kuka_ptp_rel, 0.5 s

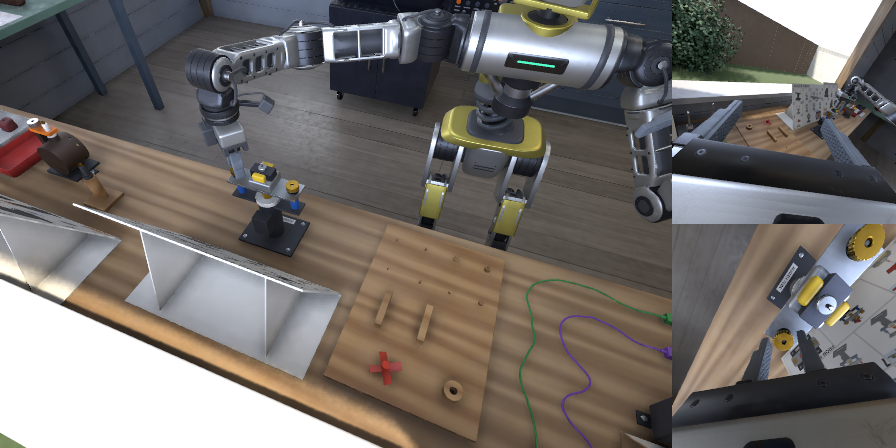R joints 84 68 -65 62 -101 106 -143, 452 -549 193, 0 0 -100, 70 71 0, 36. L joints 26 26 19 138 -101 80 0, 404 177 364, 66 -75 -7, -74 -66 10, 110. Torso joints 399. Base. Camera 952 -175 716, -61 -19 -77, -30 95 0

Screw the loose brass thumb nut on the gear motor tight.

R: PTP_REL {A1 -0.01, A2 0.03, A3 -0.02, A4 0.03, A5 0.03, A6 -0.04, A7 0.27}
R: GRIP(15.9)
